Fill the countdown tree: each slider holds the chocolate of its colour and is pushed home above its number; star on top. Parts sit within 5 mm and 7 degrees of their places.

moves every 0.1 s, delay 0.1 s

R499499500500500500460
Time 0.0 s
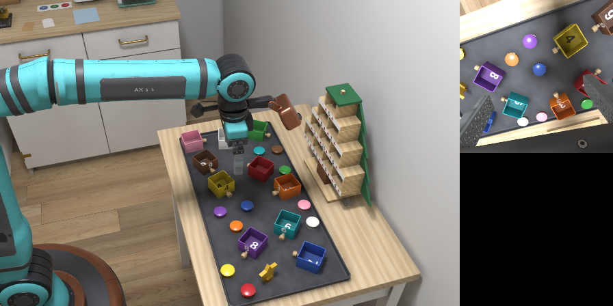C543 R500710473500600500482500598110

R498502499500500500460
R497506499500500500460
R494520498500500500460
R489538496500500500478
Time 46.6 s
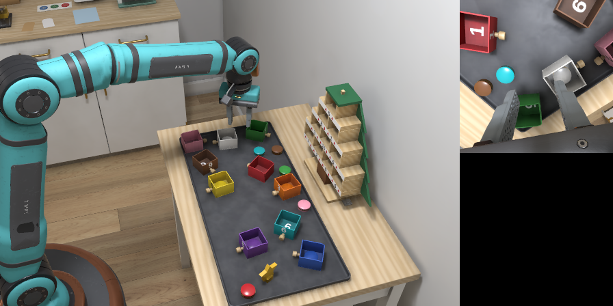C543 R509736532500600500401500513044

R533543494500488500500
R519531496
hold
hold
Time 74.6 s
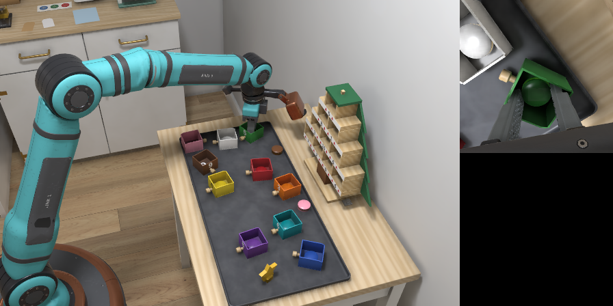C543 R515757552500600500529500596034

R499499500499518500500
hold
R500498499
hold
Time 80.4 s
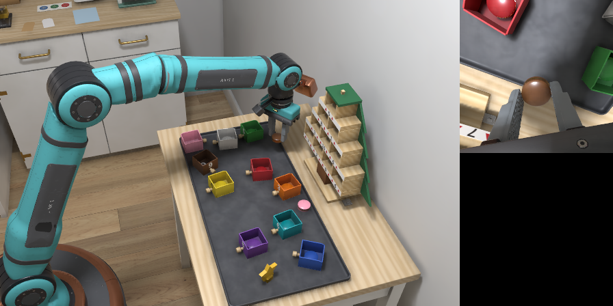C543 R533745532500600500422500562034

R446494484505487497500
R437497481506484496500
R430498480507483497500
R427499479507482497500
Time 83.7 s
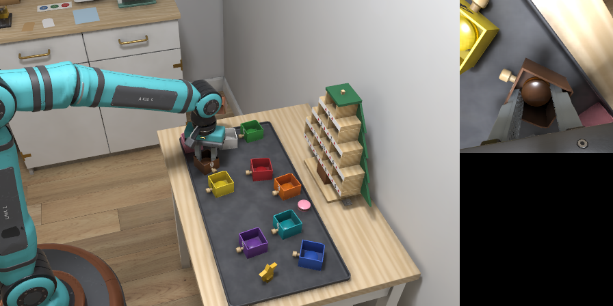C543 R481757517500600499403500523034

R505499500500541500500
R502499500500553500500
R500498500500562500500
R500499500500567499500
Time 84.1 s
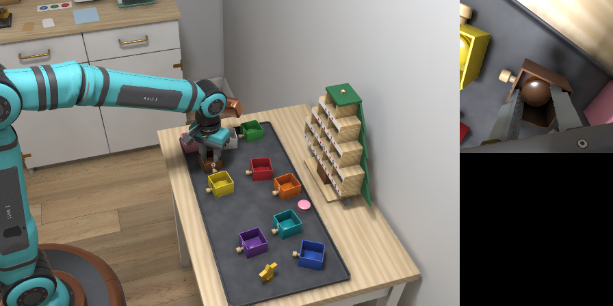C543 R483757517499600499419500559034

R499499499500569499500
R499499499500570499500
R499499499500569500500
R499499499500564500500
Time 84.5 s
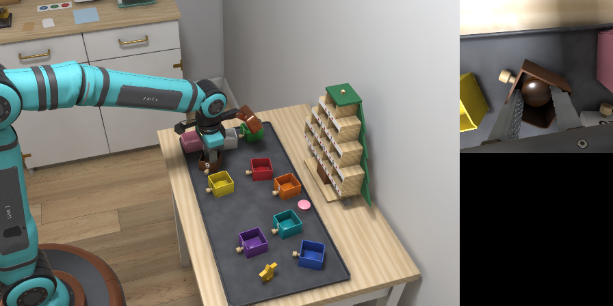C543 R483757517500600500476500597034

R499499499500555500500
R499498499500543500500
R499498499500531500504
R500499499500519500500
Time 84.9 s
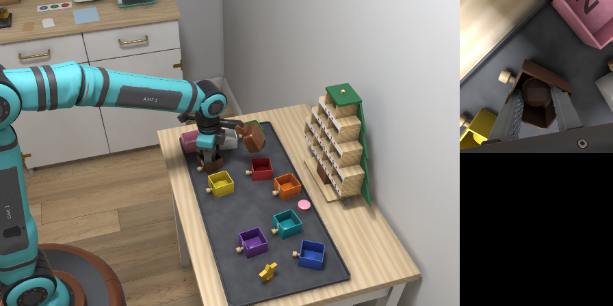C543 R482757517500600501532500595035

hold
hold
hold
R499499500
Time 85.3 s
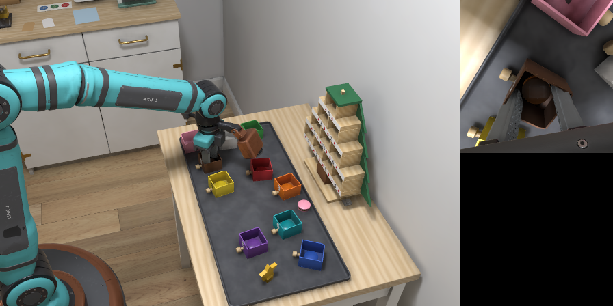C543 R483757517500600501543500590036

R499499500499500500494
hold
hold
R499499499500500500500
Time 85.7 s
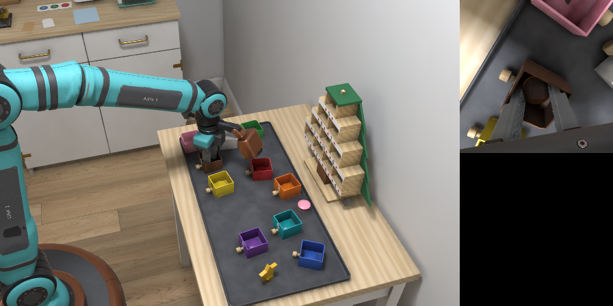C543 R483757517500600500543500590030

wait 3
R500493499
R500486499
R499474499500499499500
R498464499499497497500
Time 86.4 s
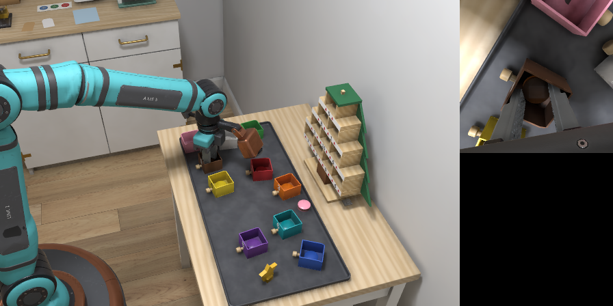C543 R483756517499600500543500590030

R494465498497490491500
R491471496495483485494
R487481494493474477500
R484487492493468470500
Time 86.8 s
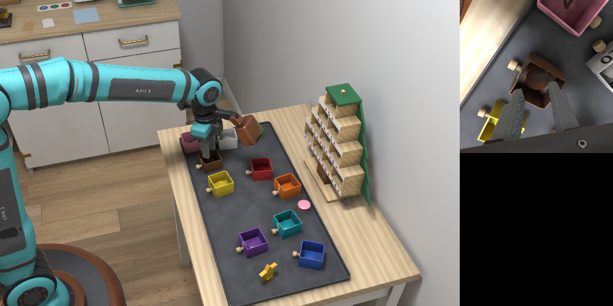C543 R481746517508600497534500594024

R482490492495464466500
R481492492498463464500
R482492492502463464500
R482495493504464466500
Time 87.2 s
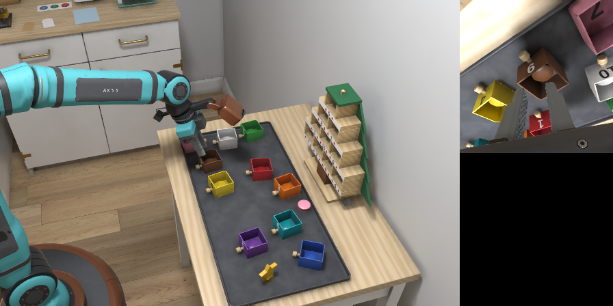C543 R477744515541591501499500600024

R484501494506469471500
R487509495506475477500
R490516497505483485500
R494518498
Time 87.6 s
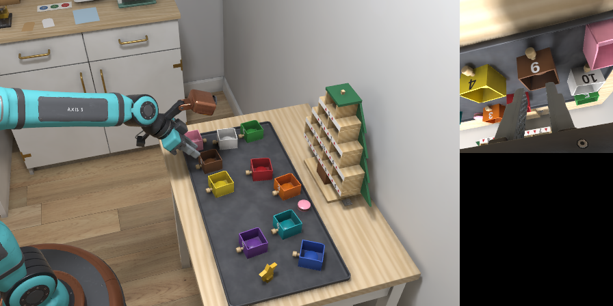C543 R472744513563575521468500595024

R496513499502495496500
hold
hold
hold
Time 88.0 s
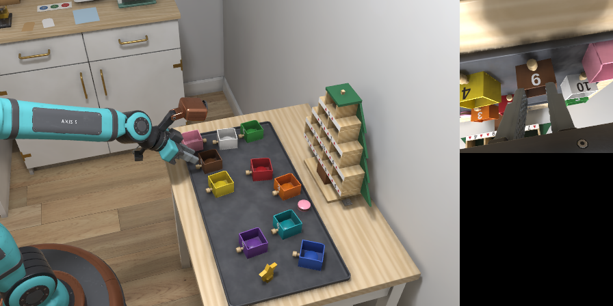C543 R471749513565571527462500593024

R499500500
hold
hold
R502509501
R505518501
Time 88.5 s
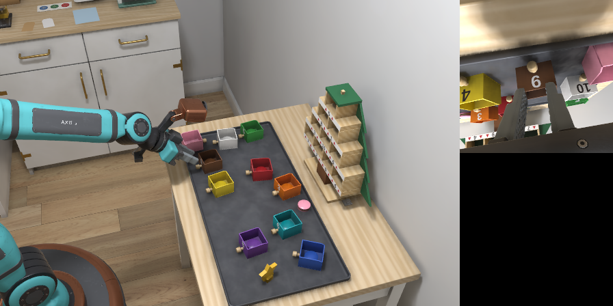C543 R471749513565571527462500592024

R508527502
R508529503
R506524503
R504517502
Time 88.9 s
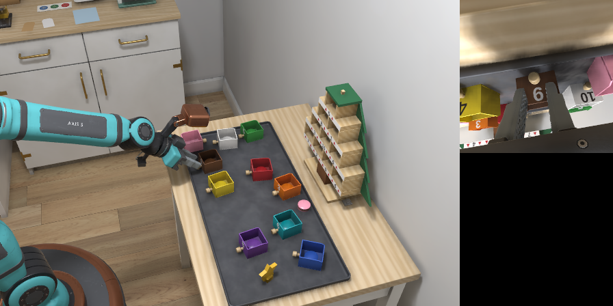C543 R474756513565571527462500593024

hold
hold
R500501499
R500500499500500499483
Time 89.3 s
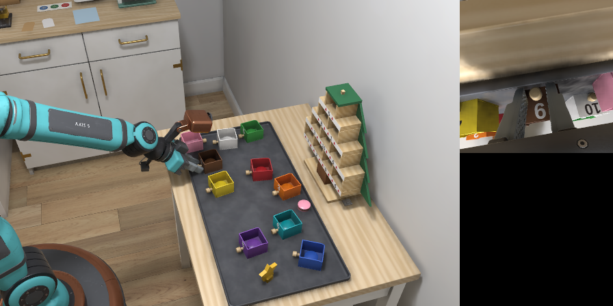C543 R474760514565571527462500593024

hold
hold
R499499500
R500498499
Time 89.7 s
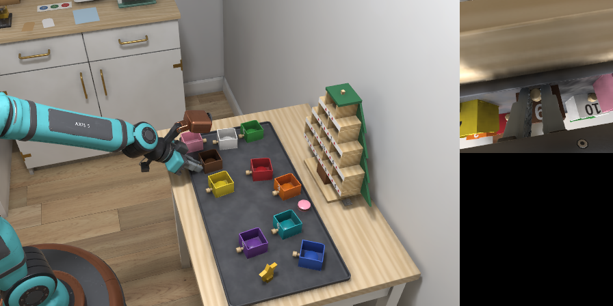C543 R474760514566571527462500592013

R503493498500501500500
R508487496
R520474492
R532465487500502500500
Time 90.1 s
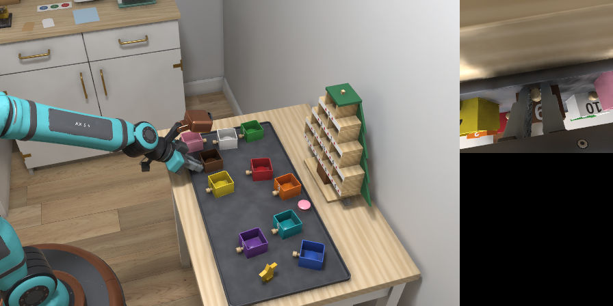C543 R476758513566571526463500593012

R546461481500502500500
R556464478500503500500
R563470475500503499500
R567477473500503499500
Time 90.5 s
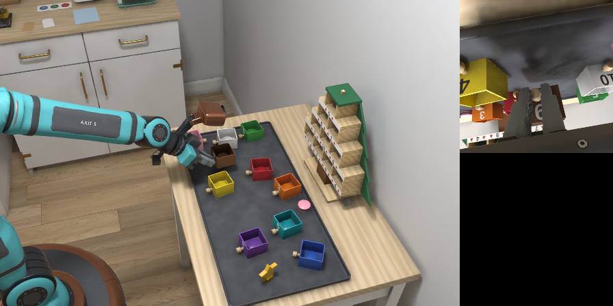C543 R489748508566571525464500593012

R569483472500504499500
R570486471500504499500
R571488471500504499500
R571489471500504499500
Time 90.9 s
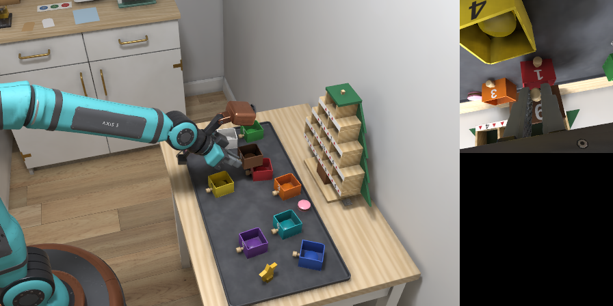C543 R509743501567571523468500595012

R571489472
R570490473500503499500
R567490477500503499500
R563492481500503499500
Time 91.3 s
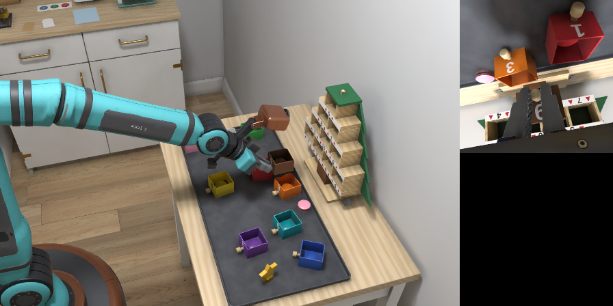C543 R530740492567571521471500596012

R552494488
R540495494
R524496498
R512497499
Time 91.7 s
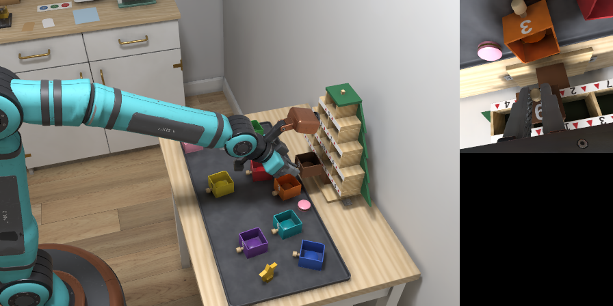C543 R545739489568571519473500596012

hold
R501499500
hold
hold
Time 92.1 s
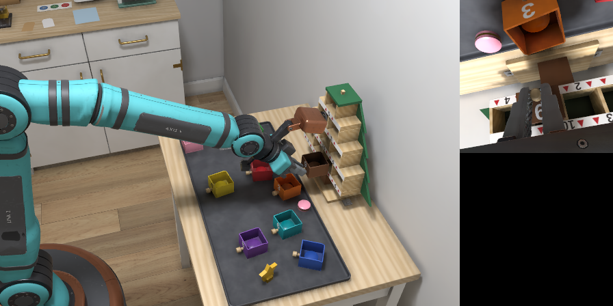C543 R547739489568571519473500596012

hold
hold
hold
R499498501
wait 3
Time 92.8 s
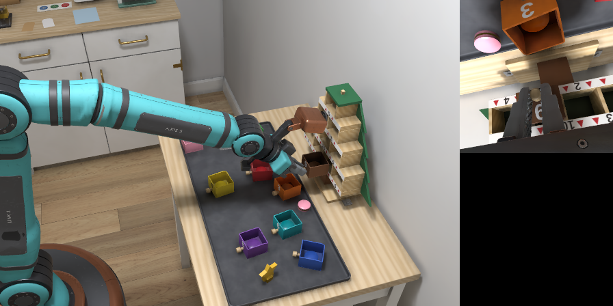C543 R547739489568571519473500596012

hold
R501499499
R503499500
R506499501499501500500
R509499502
R511499503
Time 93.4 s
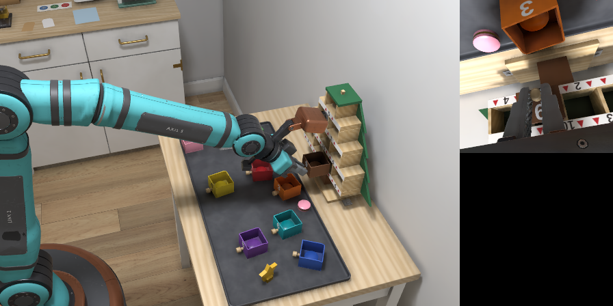C543 R549739489568571519473500596012

R513499503500500499500
R514499504501500497500
R516499504502500495500
R517498505503500492500
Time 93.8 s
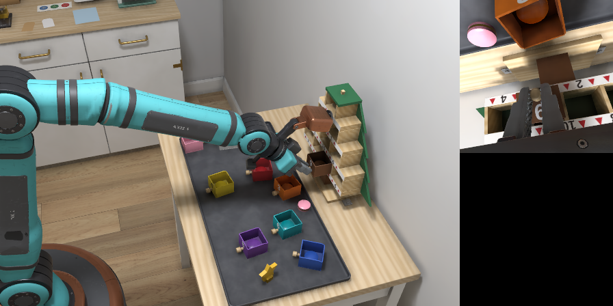C543 R552739490569570518473501596012

R517498504503500490512
R513498503
hold
hold
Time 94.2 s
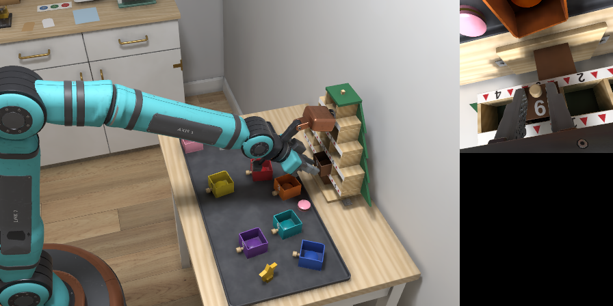C543 R557739491574564520473501596024

R501499501500499499500
R502499501501496498500
R504499501501493497500
R506499501501492496500
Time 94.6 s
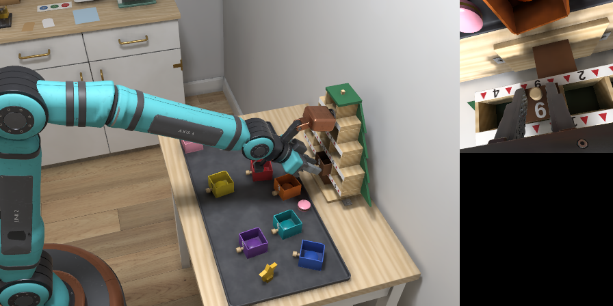C543 R558739492575563522472501596024

R506499501501492496500
R506500501502493496500
R506500501502493496500
R507500502502492495500
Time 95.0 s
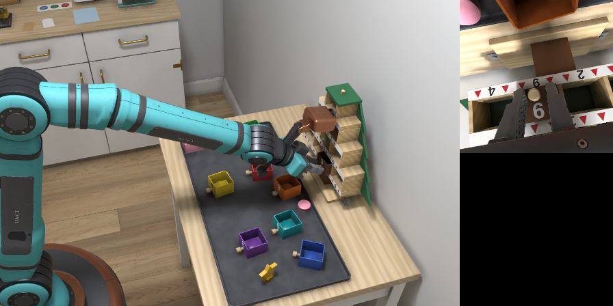C543 R559739492575560528465501594024

R509499502502492494500
R510499503503494494500
R510498503503496494500
hold
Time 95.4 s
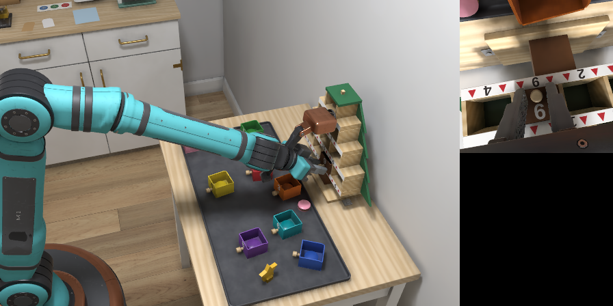C543 R562739492576555535458501591024

R503498501
hold
R499499500
hold
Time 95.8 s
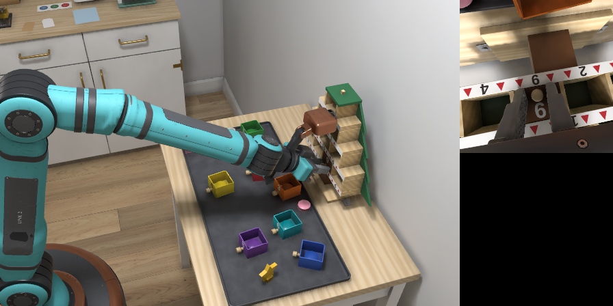C543 R563739493577552536457501590024

hold
hold
R493499498500501501500
R487499496499502502500
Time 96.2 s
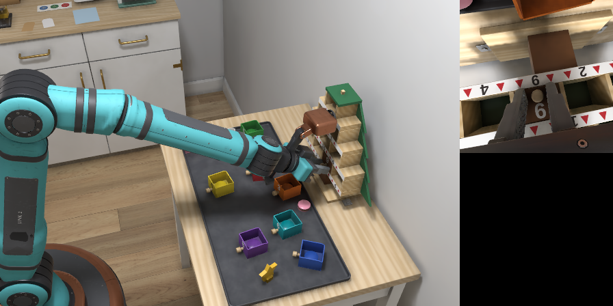C543 R563739493577552536457500590024

R478500492498505504500
R473500490497507505500
R472500489497508506500
R474501490497508506520
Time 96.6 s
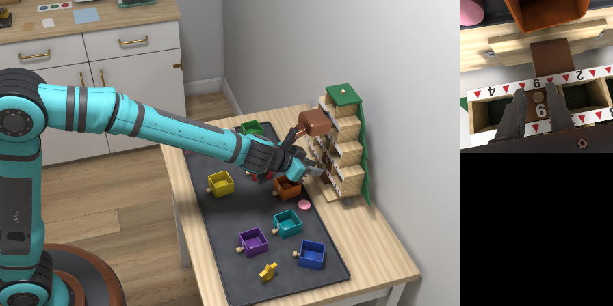C543 R556740490576557531462501593024

R477500490498508507500
R479501490498508507500
R478502489497510509500
R476502487497512510500
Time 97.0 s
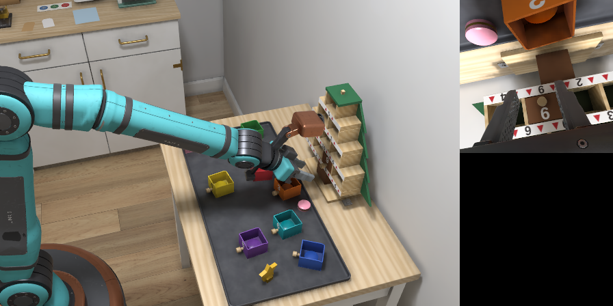C543 R550740488574563524470500595044

R471503484496515513500
R465503480496519516500
R459504475497525521500
R456505472498530526500
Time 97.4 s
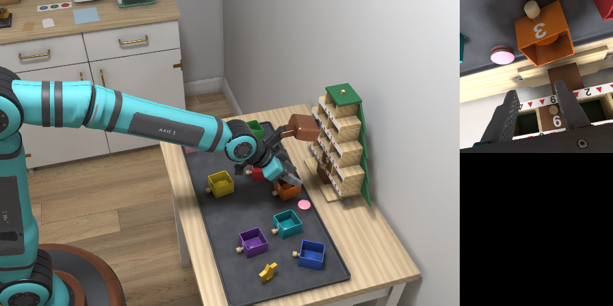C543 R540742483567574510486500599044

R467507473500535531500
R484508478502538534500
R509509485506540536500
R530510491509541536500
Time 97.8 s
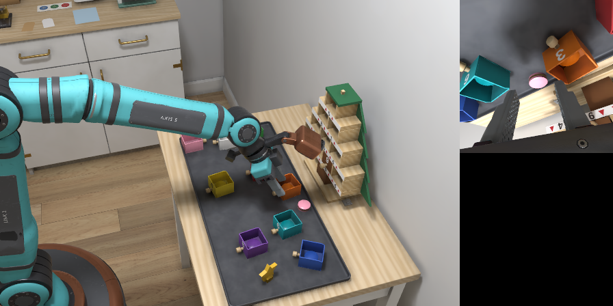C543 R533744476540591492522499598044

R542509496513539534500
R545510498514536531500
R536511499512527523500
R524513499509518515500
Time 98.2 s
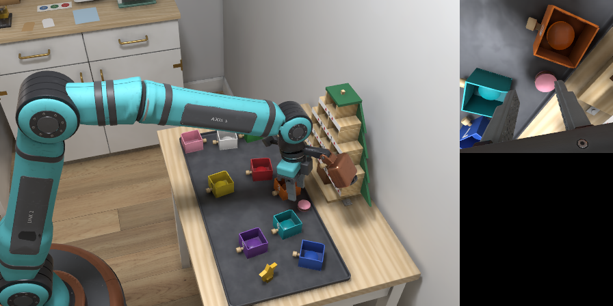C543 R546747475506600496557500582044

R512511500
hold
hold
hold
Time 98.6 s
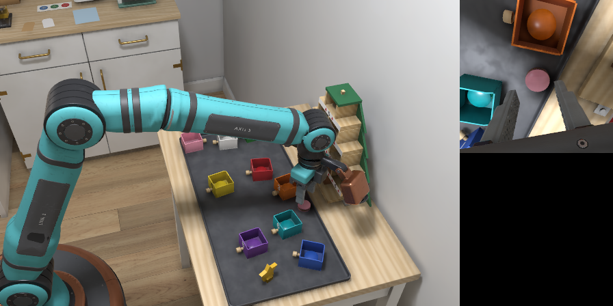C543 R549750475499600500563501577044

hold
hold
R500507500
R500514501
R500521501
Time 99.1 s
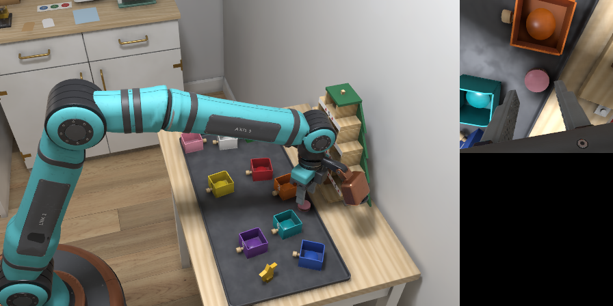C543 R549752475499600500563500577044

R499523501
R499519500
R499513500
hold
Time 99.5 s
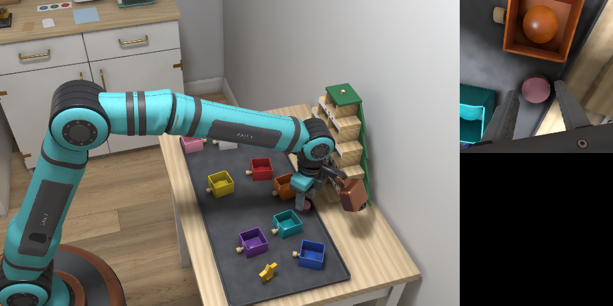C543 R549758475499600500563501577044

hold
hold
R499499500500500500487
hold
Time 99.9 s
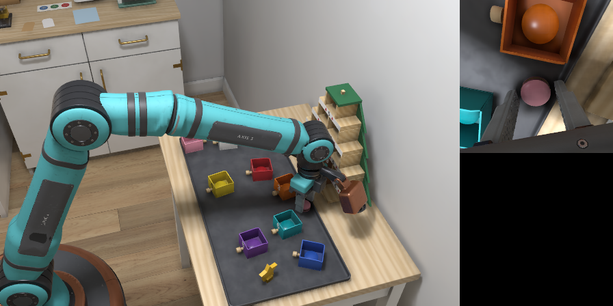C543 R549759475499600500563500577044

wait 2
R499498499
R499493499
R498485500
R497467502
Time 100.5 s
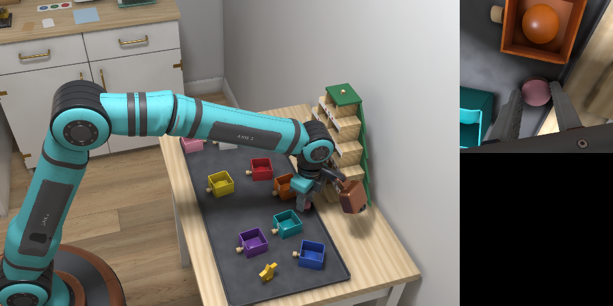C543 R549758475499600500563501577034

R493451505
R481443515501499500500
R467446525502499501500
R452460536502498503500
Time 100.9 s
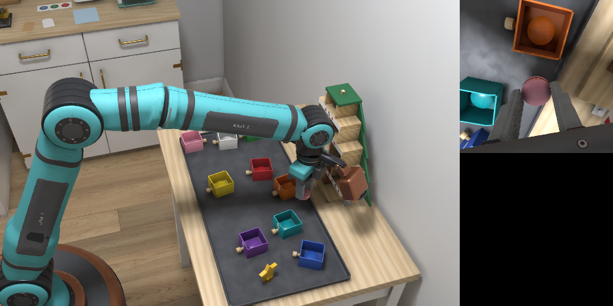C543 R545744478499600501563500578034

R443475544503497504500
R438488549503497504500
R436495550503497504500
R434497551503497504500
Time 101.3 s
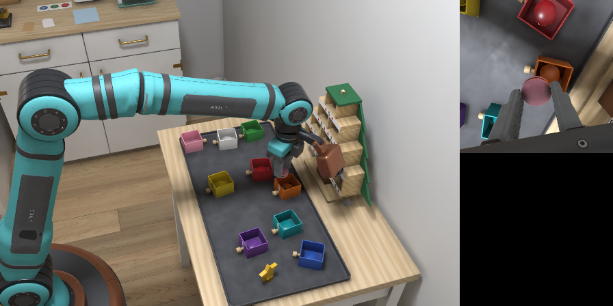C543 R529738492496600503561500579034

R434498551503496504500
R434499551503496504500
R434499550503496504500
R434499550503497504500
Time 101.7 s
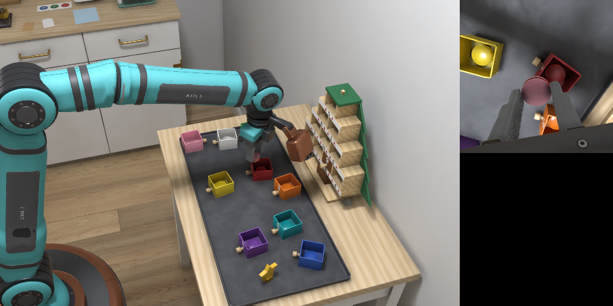C543 R510738507492600505558500582034

R434499550503497505500
R434499551503497505500
R434500551503497505500
R434502551503497504500
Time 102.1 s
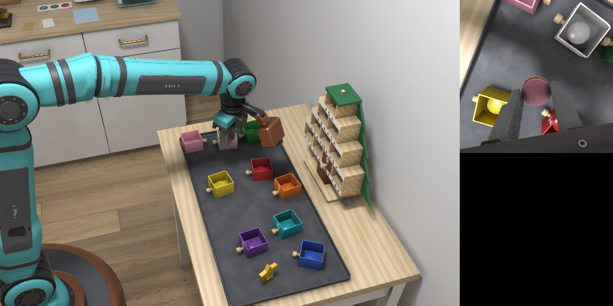C543 R491738522487599507555501583034

R435505550503497504500
R440517546503497504500
R447529540503497504500
R462534528
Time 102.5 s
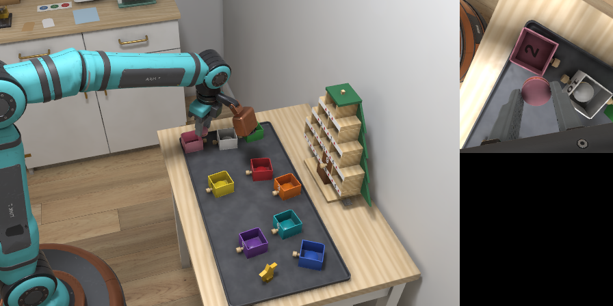C543 R473742536484598509553501585034

R477531517
R489520508
R495510502
hold
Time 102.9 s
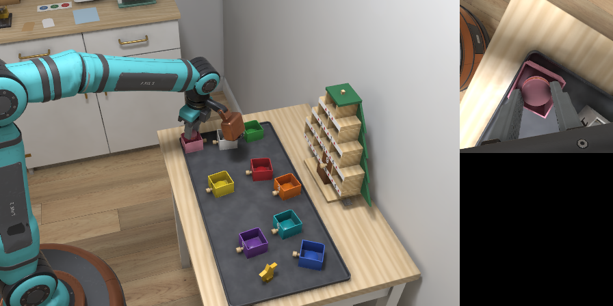C543 R467750541482598510552501586034

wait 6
R500499498
hold
hold
R499501498
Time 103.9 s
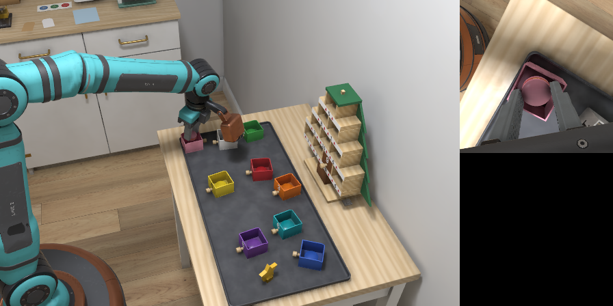C543 R467750540482598511552500586034

R499504498500499500500
R500505497
R501504497500499499500
R501505497496500493500
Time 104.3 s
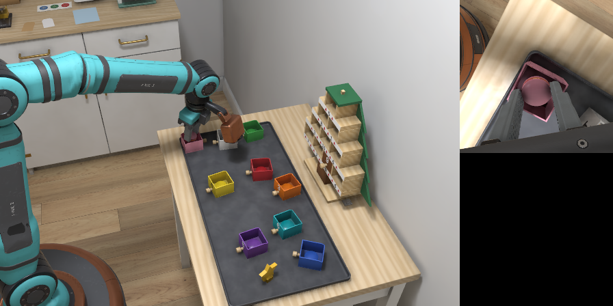C543 R467752540482598510551500586034

R500506498493500487500
R499509499491500484500
R499511499492500485500
R499511500494500489500
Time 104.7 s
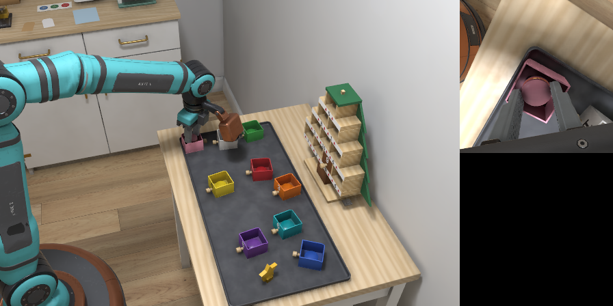C543 R467754540493600504551500586034

R500509499
R503506495
R508503489
R514500481
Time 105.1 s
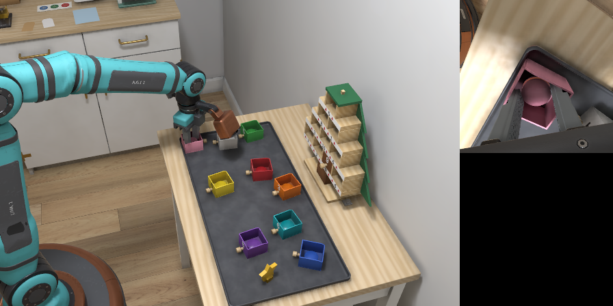C543 R468757539500600500551500586034

R520499475500499500500
R524498470500496500500
R526499468500492500500
R524499471500485500500
